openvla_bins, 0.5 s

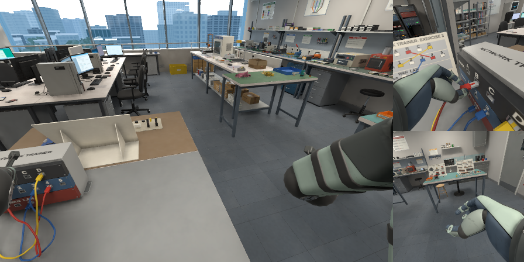R 390 137 529, 17 6 98, 98 12 -18, 19, tips 13 17 104, 13 61 105, 5 36 62, -8 34 56. L -637 186 564, -21 32 92, 96 -10 25, 2, tips 14 -30 104, 16 -51 105, 6 -38 52, -8 -36 46. Base. Camera 1518, 0 -85 -52

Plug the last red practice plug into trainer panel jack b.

129 128 128 128 128 128 61 128 128 128 128 128 128 128 128 128 128 128 128 132 131 122 128 128 128 2 128 128 128 128 128 127 128 128 128 128 128 128 128 128 128
